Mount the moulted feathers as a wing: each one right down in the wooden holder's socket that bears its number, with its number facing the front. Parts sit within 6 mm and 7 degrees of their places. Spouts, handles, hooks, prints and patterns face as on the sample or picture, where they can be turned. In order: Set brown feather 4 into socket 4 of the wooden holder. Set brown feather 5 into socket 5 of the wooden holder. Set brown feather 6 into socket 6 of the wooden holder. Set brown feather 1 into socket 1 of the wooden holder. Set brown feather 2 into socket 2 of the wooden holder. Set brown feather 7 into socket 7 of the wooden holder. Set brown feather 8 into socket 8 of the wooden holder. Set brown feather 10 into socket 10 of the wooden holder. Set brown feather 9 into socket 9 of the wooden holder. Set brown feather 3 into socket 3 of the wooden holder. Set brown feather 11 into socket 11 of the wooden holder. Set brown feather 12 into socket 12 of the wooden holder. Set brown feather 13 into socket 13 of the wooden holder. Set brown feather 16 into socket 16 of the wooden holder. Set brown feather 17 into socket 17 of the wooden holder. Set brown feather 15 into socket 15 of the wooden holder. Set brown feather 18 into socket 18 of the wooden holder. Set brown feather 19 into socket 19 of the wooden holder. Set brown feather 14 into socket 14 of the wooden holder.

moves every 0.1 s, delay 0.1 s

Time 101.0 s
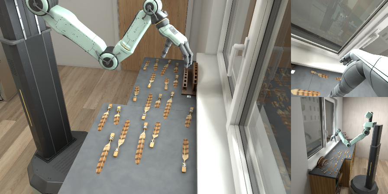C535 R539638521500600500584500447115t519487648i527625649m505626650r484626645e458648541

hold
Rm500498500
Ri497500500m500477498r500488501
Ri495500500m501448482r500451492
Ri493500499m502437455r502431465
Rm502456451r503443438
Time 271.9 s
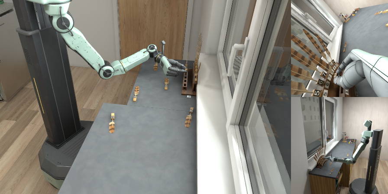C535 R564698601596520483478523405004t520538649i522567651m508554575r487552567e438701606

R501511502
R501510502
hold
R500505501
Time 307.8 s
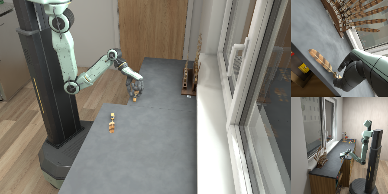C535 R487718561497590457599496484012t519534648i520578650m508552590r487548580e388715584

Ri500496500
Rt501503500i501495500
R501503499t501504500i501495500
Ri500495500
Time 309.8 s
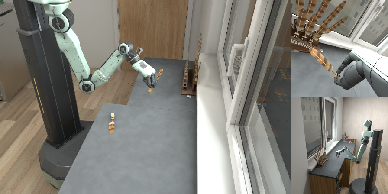C535 R515702566528596506563486423003t518538649i522568650m508553577r487550569e416712584

R526495504522524483500m500501499r500502499
R525496504521524483500i503483493
R525496505520523483500
R525497506520523484500
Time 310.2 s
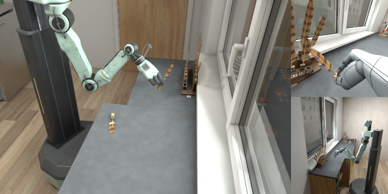C535 R528700569556580520529504404003t518539648i522568650m508554576r487552568e419711585

R527497506520523484500
R528498507520522484500
R529499507520522484500
R532500508520522485500
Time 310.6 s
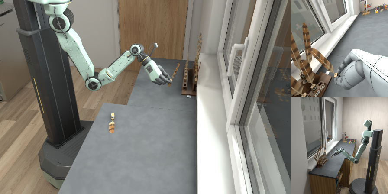C535 R543698572582554517497534406003t518539648i522568650m508554576r487552568e425709587

R532503509518520487500
R531506509513515490500
R526508507508509493500
R518508505504504497500
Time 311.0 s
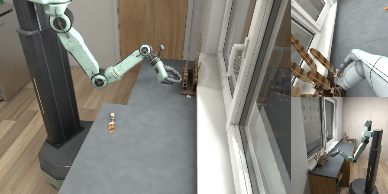C535 R557699575592538506483554418003t518539648i522568650m508554576r487552568e433706590

R509506503
R504503501t502515496i502485495
Rt502509498i502490497m500500499
Rt502507498i501492497
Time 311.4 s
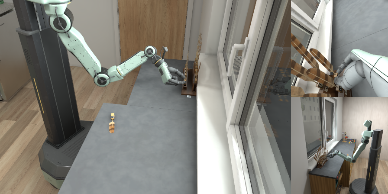C535 R560701576592538506482555418003t518539648i522568650m508554576r487552568e435705590

hold
R499500499501501499500i501491497
R499501497502502499500
R499503497502502499500
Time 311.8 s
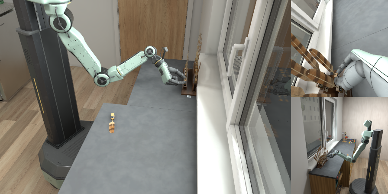C535 R560701576593537505482556419004t518538648i522568650m508554575r487552568e435705590

R499504499
R500505502
R500506503
R500506503
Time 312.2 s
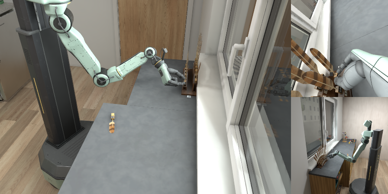C535 R560703576593536504482557420004t518538648i522568650m508554575r487552568e434705590

hold
hold
R500502501t501511498i502490497
R501504502t501512497i502489496
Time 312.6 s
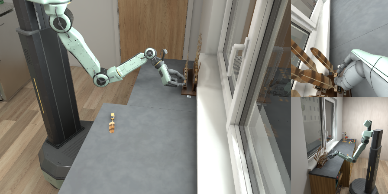C535 R560704576593536504482557420004t519538648i522568650m508554575r487552568e434705590

R501506503t501513497i502488496
R501507504499500501500t501514496i502487495
R502508506498500502500t501515496i502486495
R502509507497499502500
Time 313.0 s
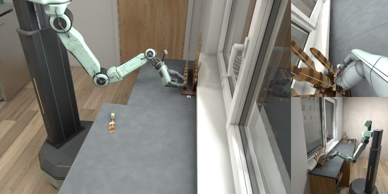C535 R560707578593538504481555419003t519538649i522568650m508554575r487552568e434705591

R502507505
R501504503t500514496
R501503502
hold
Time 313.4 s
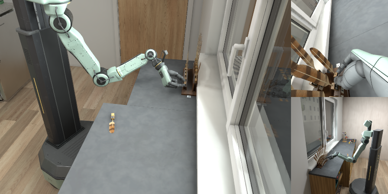C535 R560708578593538504481554418003t519539649i522568650m508554575r487552568e433705591

hold
R500503502t500507498i501493498
Rt499500500i500499500
R498503501t500499500i500501500
R495502501
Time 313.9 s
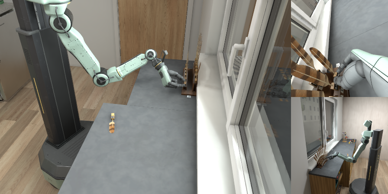C535 R560708579592538504481554418005t520537649i522569651m508554575r487552568e433706591

R492500500t499499500i500500499
R488497499t500499500i500501500
R479493499t500495500i499508500m500499505r500498504
R472489500t500492500i498511500r500497508
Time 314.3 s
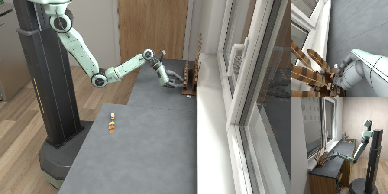C535 R554707579592538504481554418008t520536649i522571650m508553577r487552569e429708591

R471483503i498510500m500499509r500497508
R474480507t500497500m500500505r500499506
R482484507r500499504
R490490505t500501500m500500503r500500503
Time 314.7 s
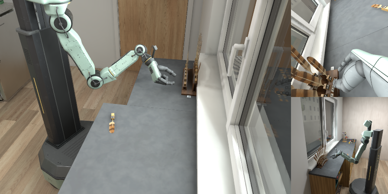C535 R543700581592538504481554418018t520530649i520582650m508553584r487549578e423710591

R496495503
Rm500500503
Rm500500503
hold
R500499500m500500502
R500496500e501496500
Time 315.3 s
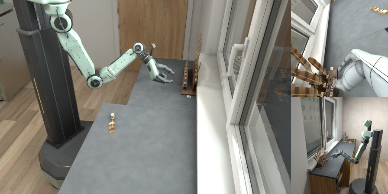C535 R542699582592538504481554418017t520531649i520582650m508552589r487549579e423710592

R500489500e500489500
R500482500e500482500
R500477500e501479500
R500475500e503478501
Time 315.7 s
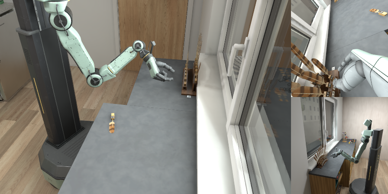C535 R542692582592538504481554418017t520531649i520582650m508552589r487549579e423703592

R500476500e503479501
R500480500e500480500
R500481500e500480500
R499481500e500480500
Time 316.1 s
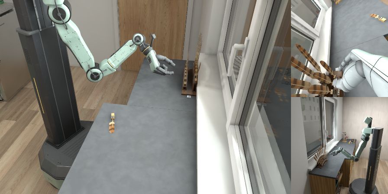C535 R542682582592538504481554418017t520531649i520582650m508552589r487549579e424694592

R499480500e500480500
R500481500e500480500
R500482500e500480500
R500482500e499480500
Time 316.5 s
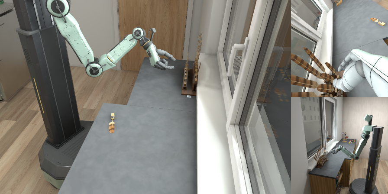C535 R542673582592538504481554418017t520531649i520582650m508552589r487549579e424685592

R500485500e497480499
R500492499e497487499
hold
hold
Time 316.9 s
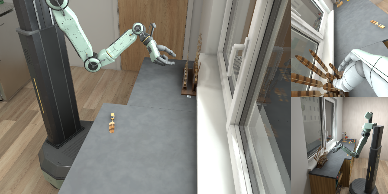C535 R542669581592538504481554418017t520531649i520582650m508552589r487549579e422680591

hold
hold
R499499500
R495501497
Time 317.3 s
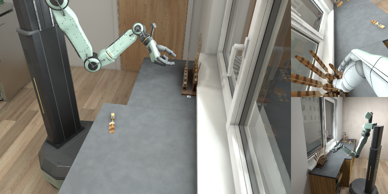C535 R542669581592538504481554418017t520531649i520582650m508552589r487549579e423680591

R490503491499500501500
R481507483498498504500
R473510476496495507500
R468512469493489511500
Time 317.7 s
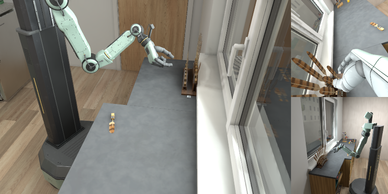C535 R535671576591542505481551416017t520531649i520582650m508552589r487549579e416682588

R466513466490483515500
R468513468490480516500
R471512471490479516500
R473511472489478515500
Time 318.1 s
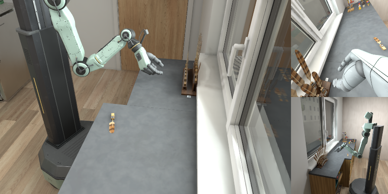C535 R521678563576562520495537407017t520531649i520582650m508552589r487549579e405684583

R475511473489478514500
R476510474490477513500
R476511475490476513500
R477511476490476511500
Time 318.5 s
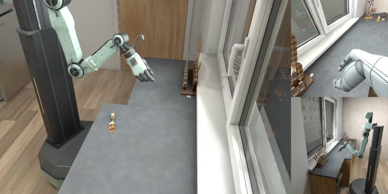C535 R508683551552579532522523405017t520531649i520582650m508552589r487549579e402685580

R478511476490475510500
R477511476490474509500
R477511476491473508500
R477512476491472507500
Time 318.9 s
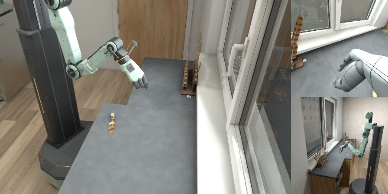C535 R496689540523591535559515420017t520531649i520582650m508552589r487549579e401685577

R476512476491472506500
R474512476491472504500
R473513476491472502500
R472515476492472501500
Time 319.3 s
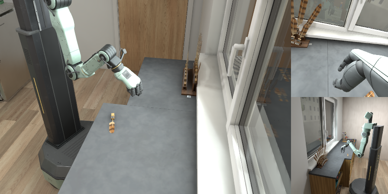C535 R485694530506596529583511446017t520531649i520582650m508552589r487549579e401684574

R471516475492473500500
R468518474493474498500
R465520473493475496500
R465522473496480496500
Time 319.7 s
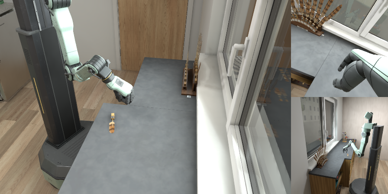C535 R471702518498598519598505483017t520531649i520582650m508552589r487549579e398684571

R468524475499488498500
R477523482502494500500
R489518492503498501500
R497510498503500502500
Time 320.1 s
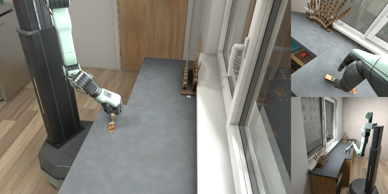C535 R459712509499598519600501499017t520531649i520582650m508552589r487549579e397684568

R499504500
hold
hold
hold
R501509500t500504500i501496500
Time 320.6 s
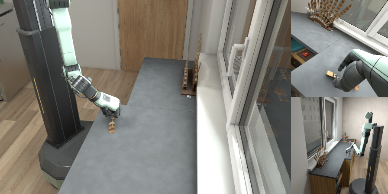C535 R459714509498598521600503499017t520531649i520582650m508552589r487549579e397684568

R501516499500500499500t500505500i501494500
R501513500t500505500
R500506500t500504500i500494500
R500502500t500504500i500495500
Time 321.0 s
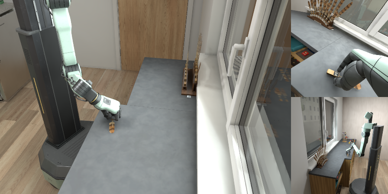C535 R459718509499598521600502499009t520536649i521576650m508552589r487549579e397684569

Rt500504500i501494500
R499503500t500504500i501493499
Rt500504500i501492499
Rt500505500i501492499
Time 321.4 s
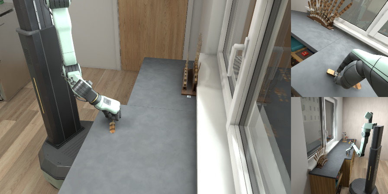C535 R460718509499598520600501499003t520540649i521573651m508552590r487549579e397684569

R499502500t500503499i501493498
R499500500t501510496i502487495m500500497r500500498
R499497501t501516494i503481493m500499496r500500496
R501491502t501516495i502485495m500500496
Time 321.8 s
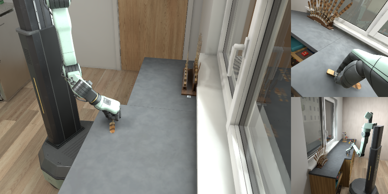C535 R459718509499598521600501499002t520540649i522570650m508552588r487549578e397684569

R504486505t501510497i501491497m500500496r500500497
R513481515498499499500t501508498i501492498m500500496r500500497
R523479526496497497500m500500496r500500497
R533481538493493494500m500500496r500501497
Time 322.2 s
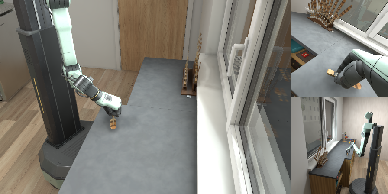C535 R463711513499598518600501500002t520541648i521571651m508552583r487549574e397684571

R539483547489490491500t501510497i501490496m500500496r500501497
R542484551486488488500t502512497i502488496m500500496r500501497
R542486552484486486500t502514496i502486496m500501497r500501497
R540488550483485485500t502515495i503485495
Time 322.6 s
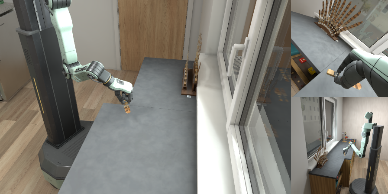C535 R484703536514599498597487520002t520541648i521571651m508552577r487550569e392685582

R539490548483484484500t502517494i503482493m500502499r500501498
R538491547483484483500
R538491547483484483500
R538492548482483483500i503483494
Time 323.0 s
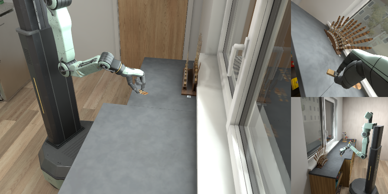C535 R499699554535591480586476544002t520541648i521570650m508554576r487551567e385685587

R539493548480482483500
R540494549480482482500
R542493549480481482500
R543494549480481482500
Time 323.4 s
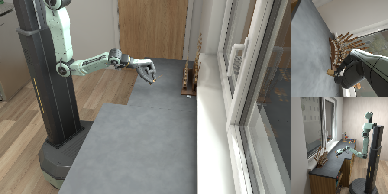C535 R520694577566568468561476575002t520541648i522571650m508554576r487551567e386685585

R544494549481482482500
R544495548482483483500
R545496547482484484500
R546497546483485486500
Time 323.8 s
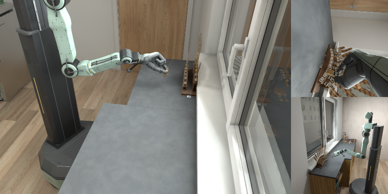C535 R538691596585543471538486591002t520542648i522571650m508554576r487551567e398685584

R546498544485486488500
R545501539489489490500
R542505530493493493500
R533507519496496497500
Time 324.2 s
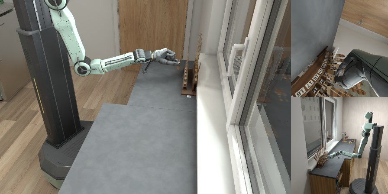C535 R558690615595523480521500598002t520542648i522571650m508554576r487551567e416682587

R522509507
R512508500500499500500
Rt503515496i502485495
Rt502513496i501487496
